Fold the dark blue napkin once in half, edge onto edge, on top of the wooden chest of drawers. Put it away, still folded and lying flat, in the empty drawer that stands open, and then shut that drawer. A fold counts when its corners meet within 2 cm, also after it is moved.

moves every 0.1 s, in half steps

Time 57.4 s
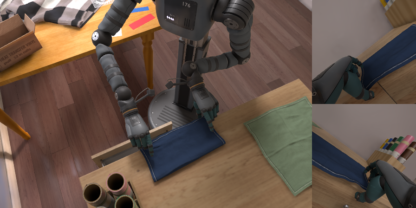C560 R492719329524581446532441426043t515507624i515586625m506543574r490540566l478539560e445681431 L548720355521585452466553578054t515500624i515407625m506456574r490460566l479461560e590703427

R494504504491500496500t500505500i500495500 L496502505491500496500t500494500i500506500
R489508506481502493500i500495500 L492506510485500494500t500494500i500506500
R486512509478502491500t500505500i500495500 L492508510483500493500t500494500i500506500
R486510508476502490500i500495500 L493506508483500493500t500495500i500506500
R486512503476502490500t500504500i500495500 L491506505483502493500t500495500i500506500
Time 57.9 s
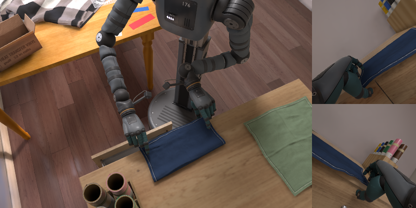C560 R489721329529568432526427437032t515514624i515579625m506543574r490540566l478539560e447686436 L547721356526576441469565570040t515491624i515416625m506456574r490460566l479461560e589703428

R490512503478502491500t500503500i500495500 L491506505483502493500t500495500i500506500
R492506503481502493500t500504500i500495500 L493506506482500491500t500495500i500505500
R493502506487500495500t500504500i500495500 L493506506481500493500i500505500
R493498506t500504500i500495500 L493504506483502493500t500496500i500505500
R498496506498500499500t500504500i500495500 L494504504485500494500t500497500i500505500
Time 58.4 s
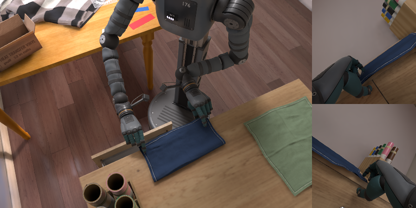C560 R487722330531558425522418447023t515519624i515572625m506543574r490540566l478539560e450689436 L545722356530563429475577558030t515485624i515424625m506456574r490460566l479461560e588704427

R500494506t500504500i500495500 L496502505487500495500t500496500i500504500
R500494506t500504500i500495500 L496500505491500496500t500496500i500504500
R500494506t500504500i500495500 L498498506t500496500i500504500
R500494504t500504500i500495500 L500494506t500496500i500504500
R500494504t500504500i500495500 L500494506t500496500i500504500
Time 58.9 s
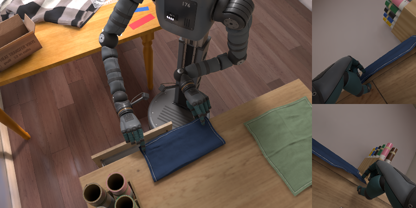C560 R487721331531558424522418447014t515525624i515564626m506543574r490540566l478539560e449689438 L544721357532559425477581554022t515480624i515430625m506456574r490460566l479461560e587704427

R498494506t499504500i500495500 L500494506t500496500i500504500
R498494506t499504500i500494500 L500494506t500496500i500504500
R500494504t500504500i501494500 L500496506t500496500i500504500
R500494504t500504500i501494500 L499496504t500496500i500504500
R500494506t500504500i501494500 L499494504t500496500i500504500
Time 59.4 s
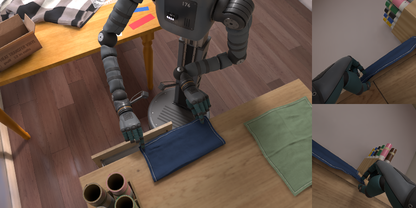C560 R486719332531558425522418447004t515531624i516556626m506543574r490540566l478539560e448689439 L543720358532559426477581554013t515474624i516436625m506456574r490460566l479461560e586704428

R500494504t500504500i500494500 L498492506t500496500i500504500
Rt500504500 L500494506t499496500i500505500
R499496502t500505500i501495499 L500494504t499496500i500505500
Rt500505500i501495498 L500494504t499496500i500505500
Rt500505500 Lt500496500i501505500
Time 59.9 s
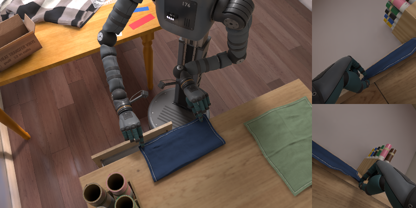C560 R486719332531558424522418447000t515536625i517550625m506543574r490540566l478539560e448689440 L543718359532559426477581554004t515468624i516443626m506456574r490460566l479461560e586704429

R501500503t500506500i500497499 Lt500496500i500505500
Rt500507500 L499498502t500496500i500505500
Rt500508499 Lt500495500i501505500
Rt501509499 Lt500495500i501506499
Rt501508497 Lt500495500i501506498
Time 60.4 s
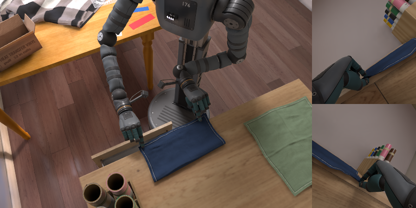C560 R486719332531558424522418447000t514539626i516552626m506543574r490540566l478539560e448689440 L543718359532559426477581554000t515463625i517449626m506456574r490460566l479461560e586704429

Rt502514495i502488496m500500497r500501498l501501498 Lt500494500
Rt502520492i503481492r500500497 Lt500493500
Rt503522492i504480492m500500497l501501497 Lt501494498i501503499
Rm500500497r500500497 L501500503t502488496i502510497m500500499r500500498l500500498
Rm500500497r500500497l501500498 Lt502482492i503517493m500500497r500500497l501500497
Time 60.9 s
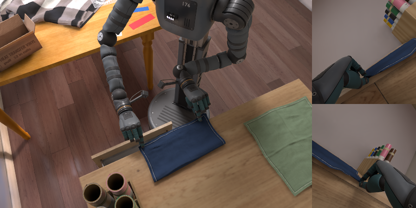C560 R486719332531558424522418447000t514538626i517552626m506543570r490540562l479540557e448689440 L543718359532559425477581554000t514462625i517448626m506456573r490460565l478461559e586704429

Rm500500497l500500498 Lt503479492i503519492
Rm500500497r500500497l500500498 Li503519492m500500497r500500497l501499497
Rm500500497l500500498 Lt503479492m500500497r500500497
R502494501m500500497r500501497l500501498 Lm500500497l500500498
R504488501502500501500m500500497r500501497l500501498 Lm500500497r500500497l500500498
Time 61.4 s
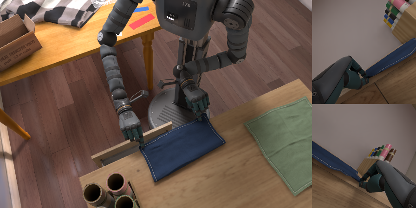C560 R486719332531558425522418447000t514538626i517552626m506543566r490540559l478540554e448689440 L543718359532559426477581554000t514462625i517449625m506456569r490460561l479460555e586704429

R505480498505500504500l500501498 Lm500500497l500500498
R507474494507500505500m500501498r500501498l500501498 Lm500500497r500500497l500499498
R511468487507500503500r500501499 Lm500500497r500499498l500499498
R519466479507500503500m500501499 Lm500500497l500499498
R521468478507500503500m500501499r500502499 L502500501m500499498r499499499
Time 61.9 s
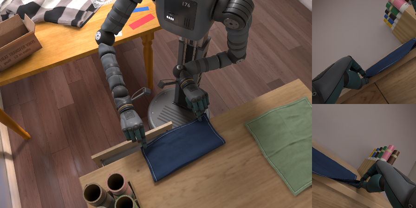C560 R489711328529564429525423441000t514538626i517552626m506544563r490542556l478542551e446686438 L543718359532559426477581554000t514462625i517449625m506456564r491459558l479459552e586704429

R516476482506500502500 Lr499499499l500499499
R511482489504500501500 Lm500499499
Lr500499499
Lr500499499
hold
Lr500498499
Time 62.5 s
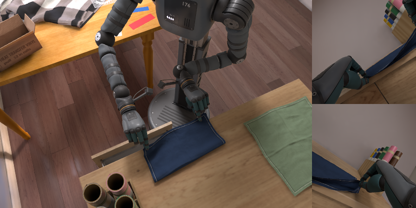C560 R491708326529566430525425439000t514538626i517552626m506545563r490543556l478542551e447685435 L543718359532559426477581554000t514462625i517449625m506455563r490458556l478458551e586704429

R499496504
R499488508502500501500
R498480510504500501500
R498478510504500501500
R499484508
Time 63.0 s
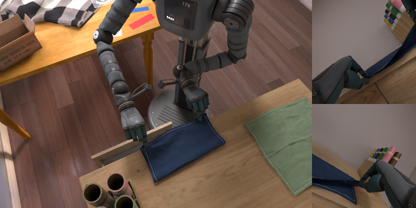C560 R490704328528568432526426437000t514538626i517552626m506545563r490543556l478542551e445684436 L543718359532559425477581554000t514462625i517449625m506455563r490457556l478458551e586704429

hold
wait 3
R502498501
hold
R504500501
hold
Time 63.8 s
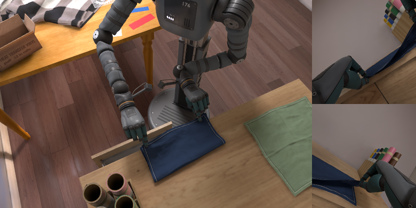C560 R490704328528568432526426437000t514538626i517552626m506545563r490543556l478542551e445684436 L543718359532559426477581554000t514462625i517449625m506455563r490457556l478458551e586704429

hold
R499498502
R499500502
R498506506502500501500
R494516509
R491524512502500501500
R488530515504500501500
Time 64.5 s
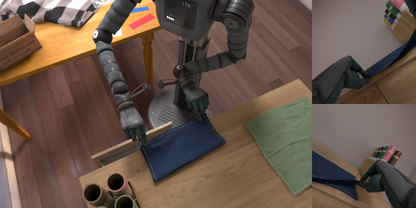C560 R489708329528569433526427437000t514538626i517552626m506545563r490543556l478542551e444684437 L543718359532559426477581554000t514462625i517449625m506455563r490457556l478458551e586704429

R490530513504500501500
R493526508504500501500
R498522506
R499512504
R500506504
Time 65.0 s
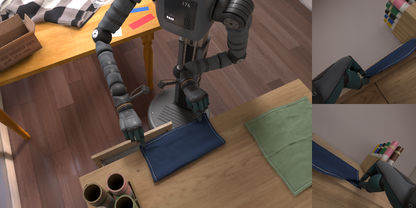C560 R487714331527571435527429435000t514538626i517552626m506545563r490543556l478542551e444684438 L543718359532559426477581554000t514462625i517449625m506455563r490457556l478458551e586704429

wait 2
R502498501
Rt502521492i503481492
R502498501t502510496i502492497m500499503r500499502l500499501
R500496500t501489499i499514501m500498507r500498506l500499502
R501496498t500474499i497528500m500499507r500496507l501498507
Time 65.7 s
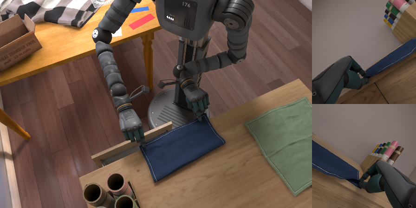C560 R487714331527571435527429435000t515538625i518552626m506544565r490542558l478541552e444684438 L543718359532559426477581554000t514462625i517449625m506455563r490457556l478458551e586704429

R501496498t500471499i497529499m500500506r500498508l501499505
R503494499t500480500i499521499
R504494500m500500504l500500502
R505494498t500498500i500503500
R503494499
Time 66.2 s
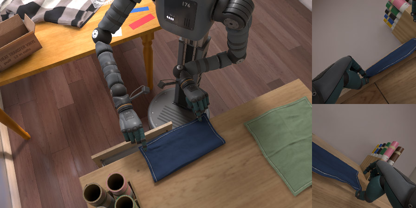C560 R487713330527571435527429435037t515511625i515582625m506544573r490540565l478540558e444684437 L543718359532559426477581554000t514462625i517449625m506455563r490457556l478458551e586704429

R501494498m500500501l500500501
R503494499
R503496503501500503500
R501498509l501499501
R499500513502500501500
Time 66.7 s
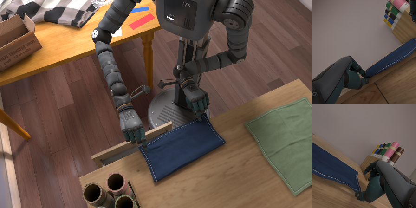C560 R487712330526572435528430434037t515511624i515583625m506544574r490540566l478539559e444683437 L543718359532559426477581554000t514462625i517449625m506455563r490457556l478458551e586704429

R500502511502500501500
R504508506502500501500
R507516503502500501500
R508520501502500501500
R508520501502500501500
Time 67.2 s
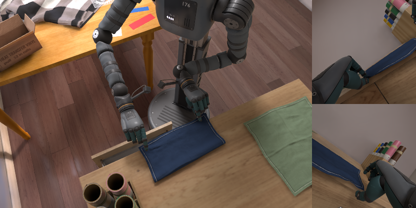C560 R488715331526573437528431433037t515511624i515583625m506544574r490540566l479539560e444685438 L543718359532559426477581554000t514462625i517449625m506455563r490457556l478458551e586704429

R506518500502500501500
R507516498502500501500
R507518498502500501500
R506520500502500501500
R504512501
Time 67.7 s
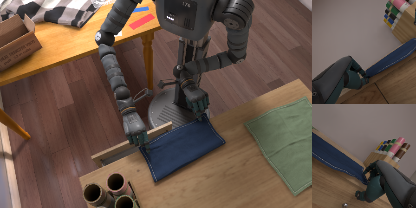C560 R490721330526574438529433431037t515511624i515583625m506544574r490540566l479539560e447686436 L543718359532559426477581554000t514462625i517449625m506455563r490457556l478458551e586704429

hold
hold
R501498503502500501500
R500502504506500502500
R500504504509500506500
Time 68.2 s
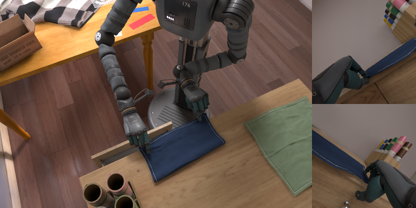C560 R490722331525576441529436429037t515511624i515583625m506544574r490540566l479539560e447686436 L543718359532559426477581554000t514462625i517449625m506455563r490457556l478458551e586704429

R500504504510500506500
R501504503509500504500
R501504503506500502500
hold
hold
R501500503
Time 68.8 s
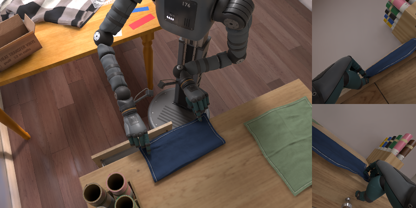C560 R490723331523580445531440426037t515511624i515583625m506544574r490540566l479539560e446684435 L543718359532559426477581554000t514462625i517449625m506455563r490457556l478458551e586704429

R500502506
R498504510498500499500
R496504511496500499500i500499500
R495504513496500499500
R494504515496500499500
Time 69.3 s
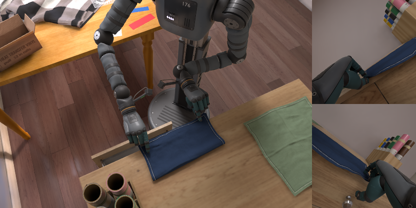C560 R489724333523579443531438428038t515511624i515584625m506544574r490540566l479539560e445685437 L543718359532559426477581554000t514462625i517449625m506455563r490457556l478458551e586704429

R497504514496500499500
R497504512496500499500i500497500
R497504507
Ri500496500
Ri500495500
Ri500494500
R499502504
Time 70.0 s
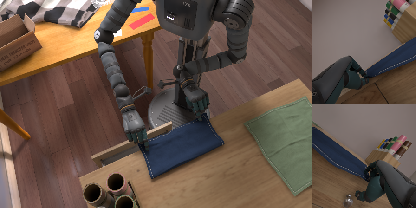C560 R488724335524577441530436429038t515511624i515585625m506544574r490540566l479539560e445686439 L543718359532559426477581554000t514462625i517449625m506455563r490457556l478458551e586704429

hold
Ri501494500
R501498503500500500500t500502500i501497500
R499494502496498499500t500505500i501499500
R498490499493496495500
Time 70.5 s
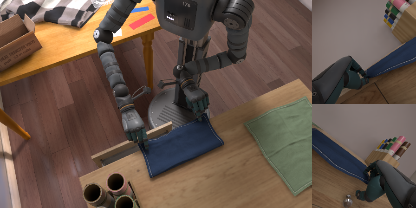C560 R488724335526575440530434431035t515513624i515582625m506544574r490540566l479539560e444686440 L543718359532559426477581554000t514462625i517449625m506455563r490457556l478458551e586704429

R500488494490498494500t500504500i500501500
R504492489485500494500t500503500
R507498488481500493500t500503500
R504500489483500493500t500503500
R505498493485500494500t500503500
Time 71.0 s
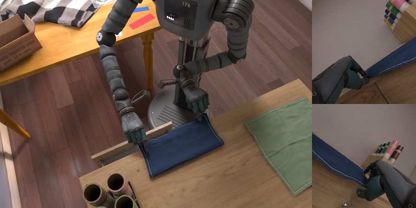C560 R489722332531564430526424441030t515518624i515583625m506544574r490540566l479539560e447687438 L543718359532559426477581554000t514462625i517449625m506455563r490457556l478458551e586704429

R503498497487500495500t500503500
R500498500t500503500
R499496502496500499500t500503500
R499494504t500503500
R500494506t500503500
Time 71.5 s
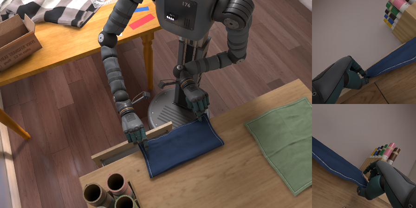C560 R489721331532560427524420445026t515522624i515583625m506544574r490540566l479539560e449688438 L543718359532559426477581554000t514462625i517449625m506455563r490457556l478458551e586704429

R498494506t500503500
R499494504498500499500t500503500
R500494504t500503500
R500494504t500503500
R500494504t500503500
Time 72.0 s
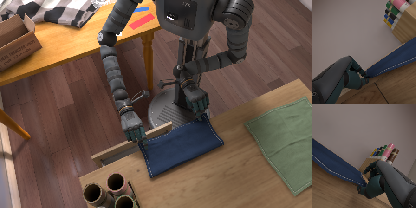C560 R488720332532559426524419446022t516526624i515583625m506544574r490540566l479539560e448688439 L543718359532559426477581554000t514462625i517449625m506455563r490457556l478458551e586704429

R499496504t500503500
R498498506t499503500
R500496504t499503500
Rt500503500
Rt500503500
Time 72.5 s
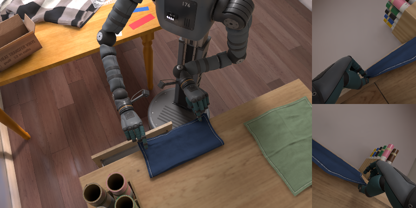C560 R488719333532559426524419446018t515530624i515583625m506544574r490540566l479539560e447688439 L543718359532559426477581554000t514462625i517449625m506455563r490457556l478458551e586704429

hold
Rt500502500
Rt500503500
hold
Rt500503500
Rt500503500
hold
Rt500503500
Rt500503500
hold
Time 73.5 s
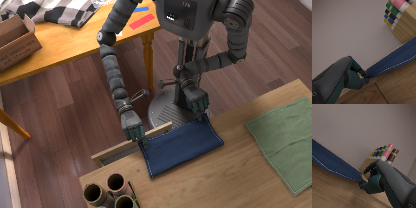C560 R488719333532559426524419446010t516539624i515583625m506544574r490540566l479539560e447688439 L543718359532559426477581554000t514462625i517449625m506455563r490457556l478458551e586704429

Rt500503500
Rt500503500
Rt500503500
Rt500505500
Rt499505500
hold
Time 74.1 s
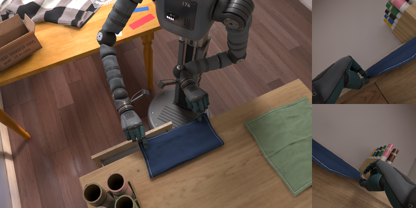C560 R488719333532559426524419446005t516543625i515583625m506544574r490540566l479539560e447688439 L543718359532559426477581554000t514462625i517449625m506455563r490457556l478458551e586704429

hold
Rt500500499i500496500
Rt501508497i500488499m500500498r500500499l500501498
Rt500501500i500495500m500500501r500500501l500501500
Rt500499501i500495500m500500501
